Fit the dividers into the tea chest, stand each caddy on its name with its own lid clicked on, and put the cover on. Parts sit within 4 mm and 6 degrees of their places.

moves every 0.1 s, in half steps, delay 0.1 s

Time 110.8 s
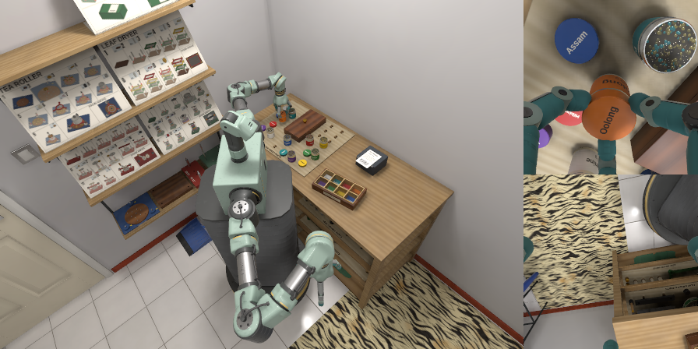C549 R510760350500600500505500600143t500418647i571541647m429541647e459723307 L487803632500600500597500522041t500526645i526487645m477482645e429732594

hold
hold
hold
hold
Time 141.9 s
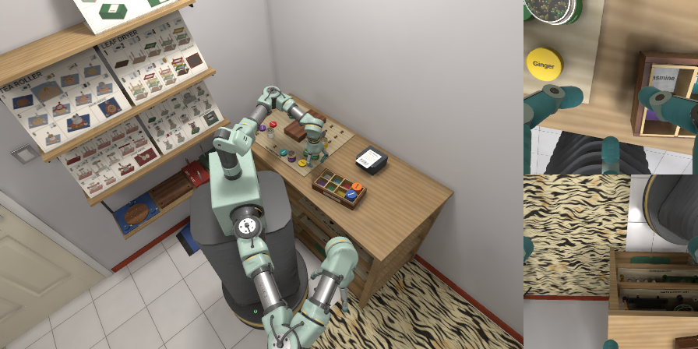C549 R525760344500600500484500599143t500418647i571541647m429541647e482723292 L524796520501600500599499485058t500537647i532482646m468481647e477726569

L421508600500512500500
L436520578
L458524550
L476520527
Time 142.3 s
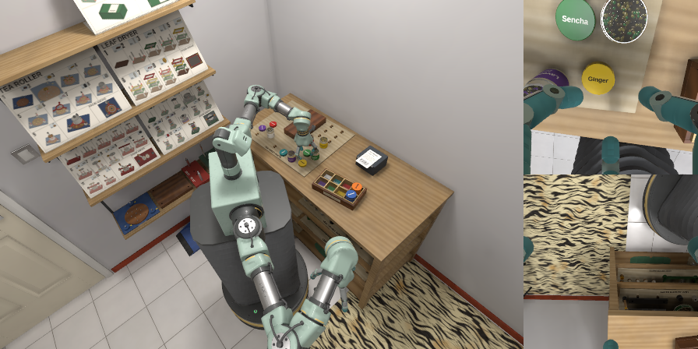C549 R524760344500600500484500599143t500418647i571541647m429541647e483723292 L512797535501600500598499480058t500537647i532482646m468481647e457726576

L489510511502502501500
hold
hold
hold
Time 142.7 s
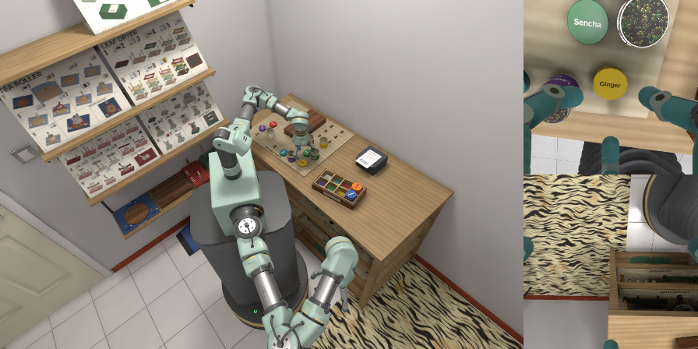C549 R525760344500600500484500599143t500418647i571541647m429541647e483723292 L511799537500600500598500479058t500537647i532482646m468481647e453727576

hold
L497514501
L497532501
L497556501499498502500
L498570499
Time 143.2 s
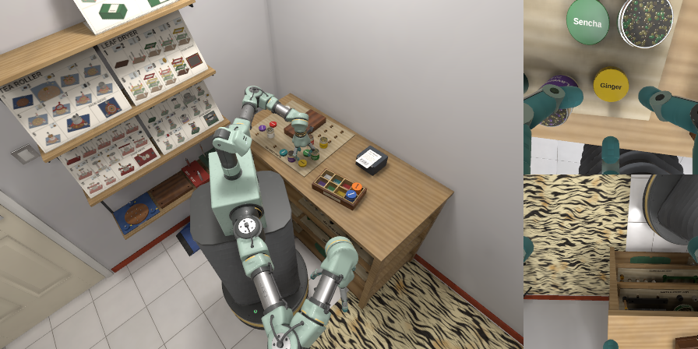C549 R525760344500600500484500599143t500418647i571541647m429541647e483723292 L510802537500600501598500479058t500537647i532482646m468481647e453727576

L498574499
L498568499498500499500
L498558499
L497548501
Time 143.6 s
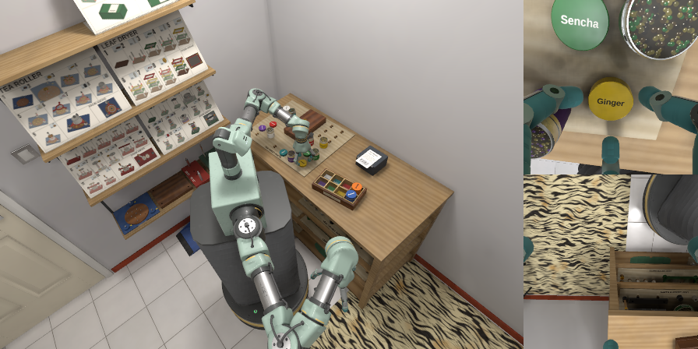C549 R525760344500600500484500599143t500418647i571541647m429541647e483723292 L511813537500600500598500479058t500537647i532482646m468481647e456731576

L497532501
hold
hold
hold
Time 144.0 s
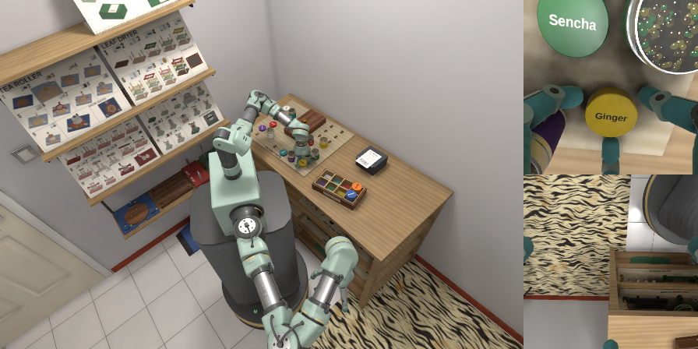C549 R525760344500600500484500599143t500418647i571541647m429541647e483723292 L510818538500600500598500479058t500537647i532482646m468481647e457734575

hold
L498498499t500496500i497501501m504503500
Lt500495500i496502501m505503500
Lt500495500m505503500
Lt500495500i495503500m505503500
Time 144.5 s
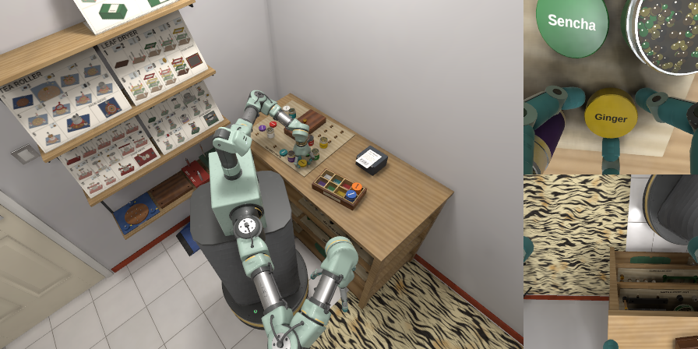C549 R525760344500600500484500599143t500418647i571541647m429541647e483723292 L510818537500600500598500479051t500533647i530483647m472484647e457734575

Lt500495500i495503500m505503500
Lt500497500i495503500m502501500
Lt500490497i487508495m513508495
Lt500480491i474515487m526515486
L498496499t500471486i466520478m535520477
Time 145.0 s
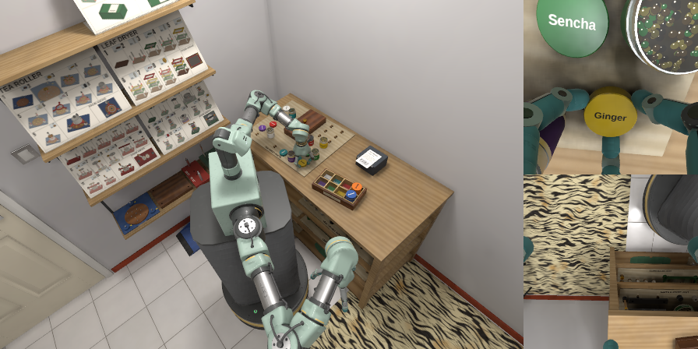C549 R525760344500600500484500599143t500418647i571541647m429541647e483723292 L510818537500600500598500479043t500529647i526485647m475486647e457734575

L498476499t500472486m534519478
L498452499t500473487
L498420499
L502400505t500474487
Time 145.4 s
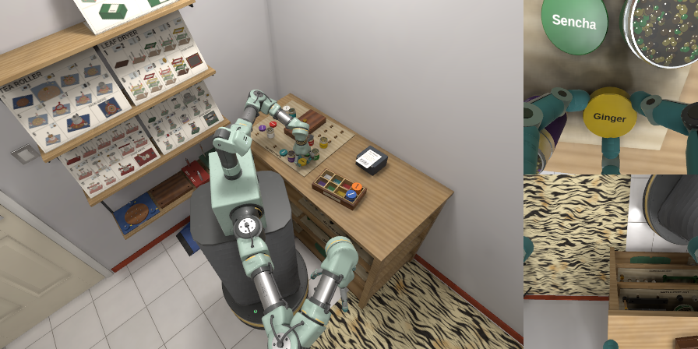C549 R525760344500600500484500599143t500418647i571541647m429541647e483723292 L511815537500600500598500479042t500528646i526485646m475486646e456733575

L523404524500498500500
L550422548502496501500
L575450571502494501500e535476495
L595470586500494500500e552482489
